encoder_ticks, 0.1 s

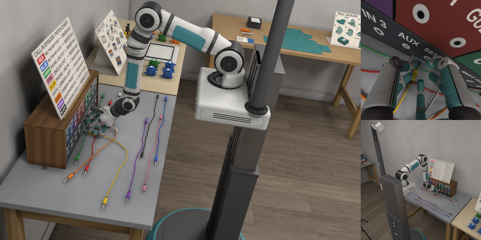R joints 3 65 113 3 -43 108, 626 -39 55, 70 -8 -71, -32 -92 -22, 39, tips 0 -27 146, 27 -9 147, 16 22 147, -17 22 146, -26 -8 147. Torso joints 908. Camera 221 1493 1169, 0 -84 -55, -99 -8 13
2084,2793,3331,2082,1554,3278,39,0,-27,146,27,-9,147,16,22,147,-17,22,146,-26,-8,147,908

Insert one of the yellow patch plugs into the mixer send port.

2085,2818,3306,2082,1554,3277,39,0,-27,146,27,-9,147,15,22,147,-17,22,146,-26,-8,147,908
